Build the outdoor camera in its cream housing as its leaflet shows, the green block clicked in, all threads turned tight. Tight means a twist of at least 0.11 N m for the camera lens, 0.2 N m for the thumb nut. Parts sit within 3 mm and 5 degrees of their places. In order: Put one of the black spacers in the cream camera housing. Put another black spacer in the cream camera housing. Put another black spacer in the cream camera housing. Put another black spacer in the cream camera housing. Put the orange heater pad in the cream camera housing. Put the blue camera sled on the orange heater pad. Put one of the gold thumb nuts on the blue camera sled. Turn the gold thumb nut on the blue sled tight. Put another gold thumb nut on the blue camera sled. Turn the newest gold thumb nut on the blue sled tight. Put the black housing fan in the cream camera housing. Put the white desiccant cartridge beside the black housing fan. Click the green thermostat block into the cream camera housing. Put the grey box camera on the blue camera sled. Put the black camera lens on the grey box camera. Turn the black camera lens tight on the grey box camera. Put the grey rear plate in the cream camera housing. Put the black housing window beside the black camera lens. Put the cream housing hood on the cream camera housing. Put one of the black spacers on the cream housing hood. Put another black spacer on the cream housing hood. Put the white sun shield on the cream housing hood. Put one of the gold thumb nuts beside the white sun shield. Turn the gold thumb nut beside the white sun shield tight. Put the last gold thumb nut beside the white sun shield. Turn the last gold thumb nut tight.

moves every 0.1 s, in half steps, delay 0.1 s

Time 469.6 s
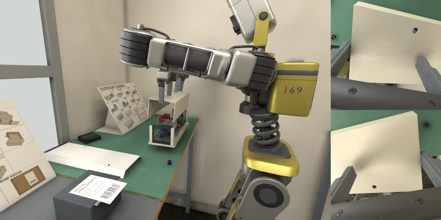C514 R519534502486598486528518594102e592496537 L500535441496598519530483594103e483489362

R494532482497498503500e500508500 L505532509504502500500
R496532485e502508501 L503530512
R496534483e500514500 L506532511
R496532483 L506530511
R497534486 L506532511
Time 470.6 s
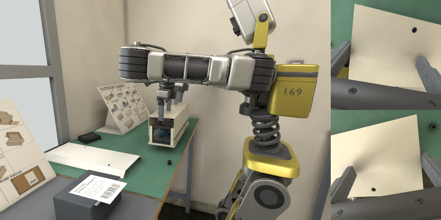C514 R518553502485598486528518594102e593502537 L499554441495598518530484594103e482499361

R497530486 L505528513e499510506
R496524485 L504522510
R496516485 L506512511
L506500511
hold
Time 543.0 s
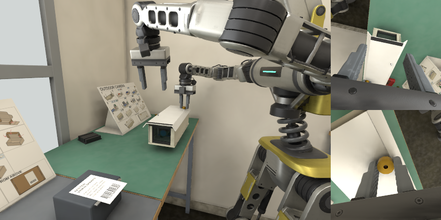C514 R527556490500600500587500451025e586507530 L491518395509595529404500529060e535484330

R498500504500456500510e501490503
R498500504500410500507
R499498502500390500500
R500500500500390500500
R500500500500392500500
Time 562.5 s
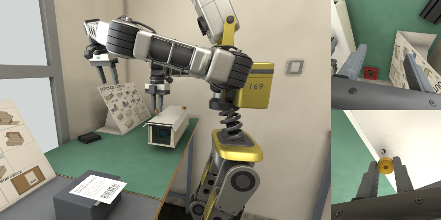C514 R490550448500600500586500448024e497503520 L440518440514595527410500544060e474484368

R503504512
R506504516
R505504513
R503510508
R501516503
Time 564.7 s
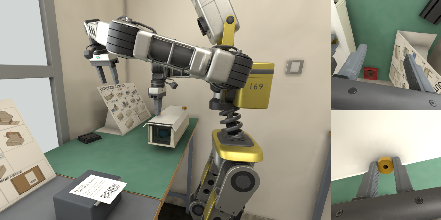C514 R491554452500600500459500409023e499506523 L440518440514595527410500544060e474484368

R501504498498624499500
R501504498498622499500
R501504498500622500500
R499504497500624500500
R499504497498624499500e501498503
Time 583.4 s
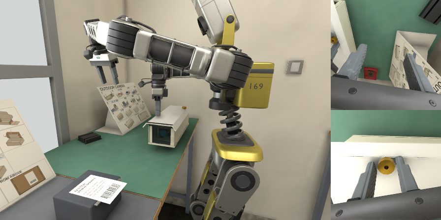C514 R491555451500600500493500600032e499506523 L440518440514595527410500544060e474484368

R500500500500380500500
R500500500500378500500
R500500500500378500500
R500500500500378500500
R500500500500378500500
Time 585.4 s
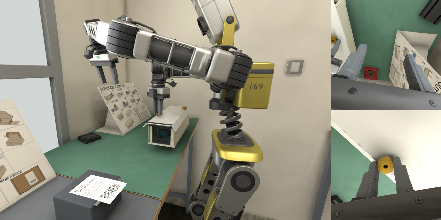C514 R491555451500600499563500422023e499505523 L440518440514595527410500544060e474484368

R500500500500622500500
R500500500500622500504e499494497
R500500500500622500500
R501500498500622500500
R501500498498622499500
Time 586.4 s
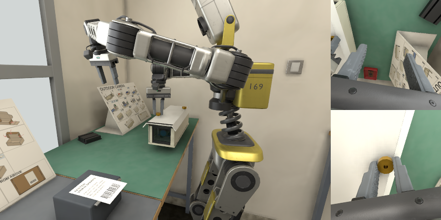C514 R492555452500600500401500486023e499506523 L440518440514595527410500544060e474484368

R499500497500622500500
R499500497500622500500
R499500497498622499500
R498500499498622499500
R498500499500622500500
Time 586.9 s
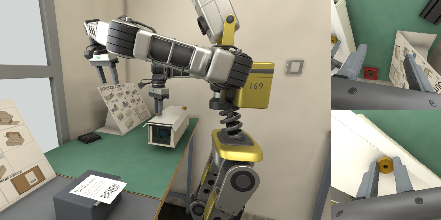C514 R492555452500600500443500582023e499506523 L440518440514595527410500544060e474483368

R498500499500622500500e499494497
R498500499500622500500
R498500499500622500500
R498500499500622500500
R497500501500616500500
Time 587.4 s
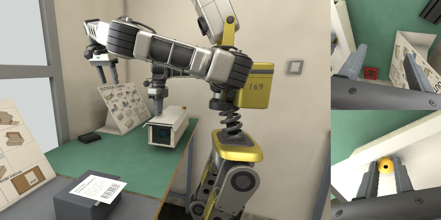C514 R492555451500600500557500582023e499506523 L440518440514595527410500544060e474484368

R497500501500576500500
hold
hold
hold
R499500497500460500510
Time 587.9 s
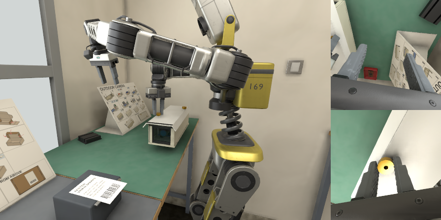C514 R492555452500600500591500541025e499506523 L440518440514595527410500544060e474484368

R499500497500416500507
R500500500500396500500
R502500501500394500500
R502500501500394500500
R500500500500394500500
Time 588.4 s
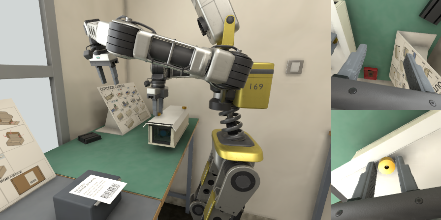C514 R491555451500600500546500589032e499506523 L440518440514595527410500544060e474484368

R500500500500394500500e500492500
R500500500500394500500
R500500500499394502500
R500500500500408500485
R500498500500474500500
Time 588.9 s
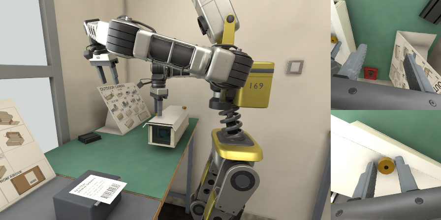C514 R492555451500600500453500588032e499505523 L440518440514595527410500544060e473483368

R500500500500544500500
R500500500498580499500
R500500500498588499500
R500500500500590500500
R500500500500584500500
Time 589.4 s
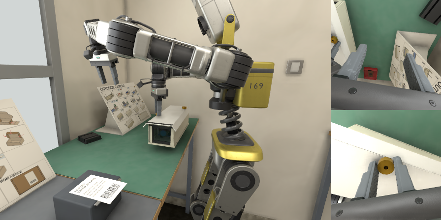C514 R491555452500600499479501598026e499506523 L440518440514595527410500544060e473483368

R500500500500554500500
hold
hold
hold
R501500498500530500504
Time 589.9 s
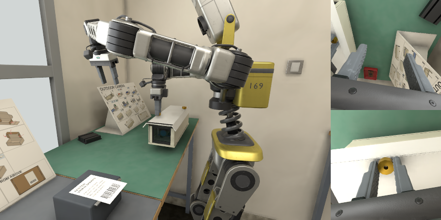C514 R491555452500600500518501598023e499506523 L440518440514595527410500544060e473483368

R501500498500554500500e498492499
R501500498500544500500
R500498500500520500490
hold
hold
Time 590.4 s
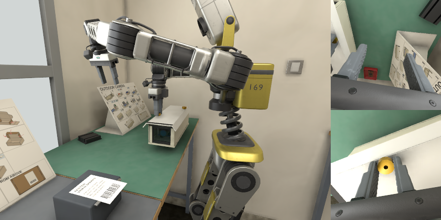C514 R492555452500600500543500590025e499505523 L440518440514595527410500544060e474484368

hold
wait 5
R498498499500500500510
R498498499500500500509
R500498500
hold
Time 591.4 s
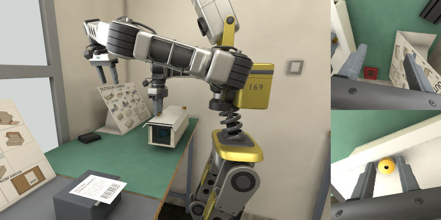C514 R491555451500600500543500590034e499505523 L440518440514595527410500544060e474484368

R502492501
R502476501
R500458500
R500444500
R500432500500500500540
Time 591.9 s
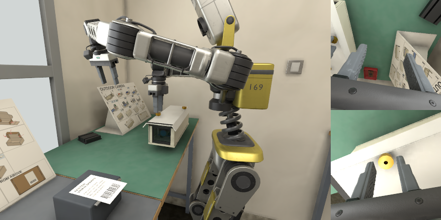C514 R492550452500600500543500590034e499503523 L440518440514595527410500544060e474484368

R500420500500500500540
R500426500501500498540e504438495
R500446500501500498526e507444499
R500470500
R500488500
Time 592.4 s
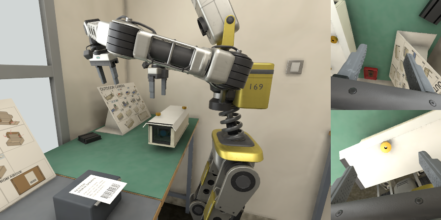C514 R492532452500600500543500590100e499490522 L440518440514595527410500544060e474484368

hold
hold
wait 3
R500502500
hold
R500502500
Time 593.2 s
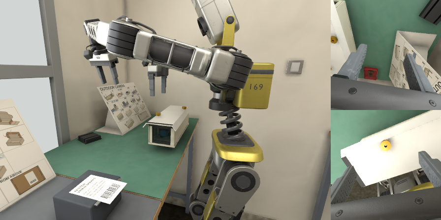C514 R492531452500600500543500590100e500489522 L440518440514595527410500544060e474484368

hold
hold
hold
hold
hold
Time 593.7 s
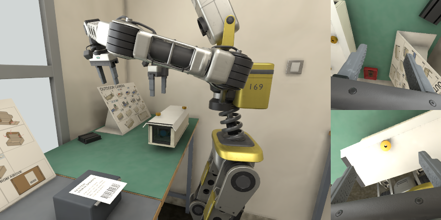C514 R492531452500600500543500590100e500489522 L440518440514595527410500544060e474484368

hold
hold
hold
hold
hold
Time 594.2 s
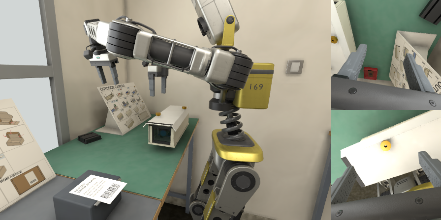C514 R492531452500600500543500590100e500489522 L440518440514595527410500544060e474484368

done
